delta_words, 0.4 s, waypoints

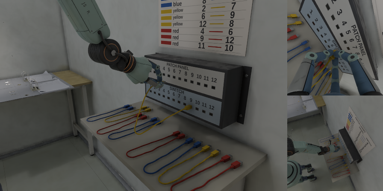R 49 208 746, 65 52 56, 76 -41 -51, 6, tips 0 -14 145, 4 1 145, -13 8 146. Base. Camera 414, -1 34 94, 100 3 0

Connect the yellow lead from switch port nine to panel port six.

R right 26 up 11 away 17 tipaway 1 cw 4 close 6t500507497i499500500m506492496 B500500500
